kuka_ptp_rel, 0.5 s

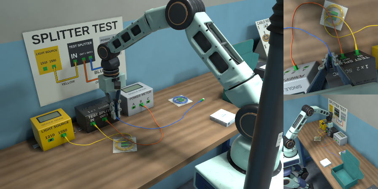R joints -16 40 9 82 -6 58 19, 557 217 57, -1 0 -100, -13 99 1, 8. Torso joints 314. Base. Camera -343 555 617, 79 -41 -45, -48 -88 -4

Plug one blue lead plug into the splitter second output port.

PTP_REL {A1 0.04, A2 0.56, A3 -0.07, A4 -1.10, A5 -0.09, A6 0.12, A7 -0.14}
GRIP(0.0)
